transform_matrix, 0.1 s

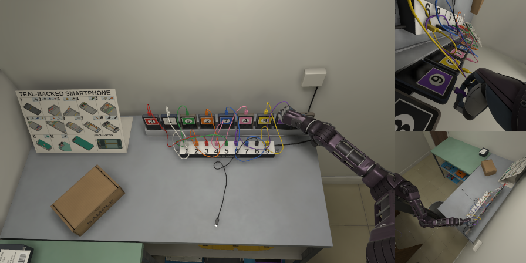R 161 -769 169, -5 -94 -33, 99 -7 7, 0, tips 14 34 89, 15 51 91, 5 38 53, -8 36 47, -18 35 43. Base. Camera 478 -51 1240, 4 -52 -85, -99 7 -8
matrix: 0.090 0.995 -0.047 0.161 0.326 -0.075 -0.942 -0.769 -0.941 0.069 -0.331 0.169; gripper: 0.000; thumb: 0.014 0.034 0.089; index: 0.015 0.051 0.091; middle: 0.005 0.038 0.053; ring: -0.008 0.036 0.047; little: -0.018 0.035 0.043
base: 0.000 0.000 0.000

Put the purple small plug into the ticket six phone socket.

matrix: 0.085 0.996 -0.031 0.162 0.329 -0.057 -0.943 -0.768 -0.941 0.070 -0.332 0.167; gripper: 0.001; thumb: 0.021 0.058 0.067; index: 0.023 0.020 0.063; ring: -0.008 0.037 0.047; little: -0.018 0.035 0.042
